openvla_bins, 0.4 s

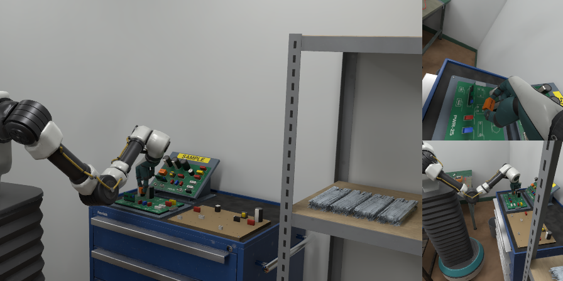R -258 178 1998, -4 98 21, -49 -20 85, 13, tips 15 28 124, 15 66 125, 7 44 65, -10 41 58, -21 41 52. Base. Camera 590, 3 -98 -18

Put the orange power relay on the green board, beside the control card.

104 132 142 129 65 117 0 128 128 128 128 128 128 128 128 128 128 128 128 128 128 128 128 128 128
